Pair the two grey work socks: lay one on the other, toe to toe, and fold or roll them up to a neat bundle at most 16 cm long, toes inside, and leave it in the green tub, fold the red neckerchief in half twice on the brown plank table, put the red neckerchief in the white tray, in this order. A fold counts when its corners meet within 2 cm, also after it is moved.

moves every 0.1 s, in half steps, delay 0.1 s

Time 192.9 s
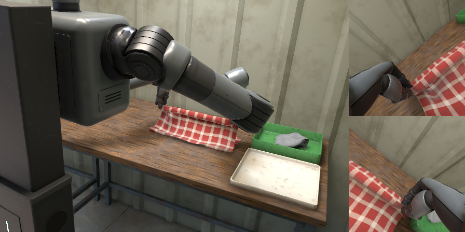C522 R569615545499600498542502591000t516536624i524551625m506551625r487548621e554563433 L496613581499600498455498411000t515461624i524449625m506456623r487452621e408588518

R528560558 L528558558
R527560554 L527558554e532468525
R522556546 L522554546e527466530
R517550537 L516546541e526470522
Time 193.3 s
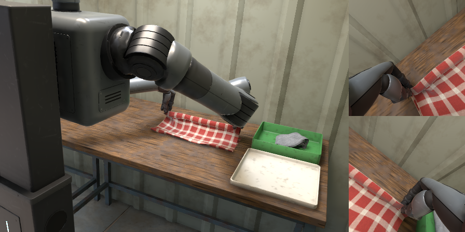C522 R575626557499600498542502591000t516536624i524551625m506551625r487548621e548565449 L502625593499600498455498411000t515461624i524449625m506456623r487452621e415582523

R515544529 L511542531
R512538521 L510534523
R507524511 L505522514
hold
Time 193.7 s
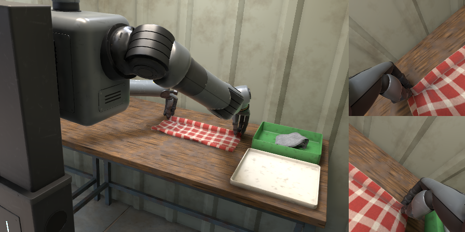C522 R579635564499600498542502591000t516536624i524551625m506551625r487548621e541566460 L505633600500600498455498411000t515461624i524449625m506456623r487452621e421577526

hold
hold
L500502500
hold
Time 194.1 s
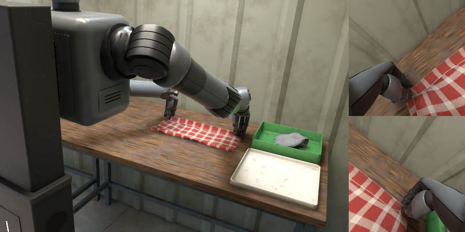C522 R579636564499600499542501591000t516536624i524551625m506551625r487548621e540566461 L505634601500600499455499411000t515461624i524449625m506456623r487452621e422576526

hold
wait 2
R500502502 L500502502
R502502504t504527488i499487494m500493496r500503500 L501502506t504475489i499515493m500501498r500497500
R503502506t502509496i500502499m500505499r499511501 L503502506t502494497i500498500m500490501r499489501
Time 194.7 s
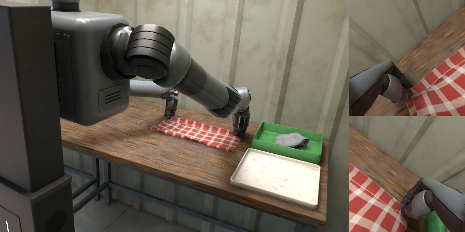C522 R579636564499600499542501591000t516536624i524551625m506551625r487548621e540566461 L505634601500600499455499411000t515461624i524449625m506456623r487452621e422576526

R503502506t501491499i501515500m500513499r498522502 L503502506t501513501i501486500m500477504r498480500
R503502506t500486500i502518500m500518500r499515500 L503502506t501518501i502483499m500476503r499483501
R501502506t500484501i502517500m500514500 Lt501518501i502484499m500486500r499492499
R501502506t500492500i501508500r500504498 L502502504t500508500i501492500m500494499r500495500
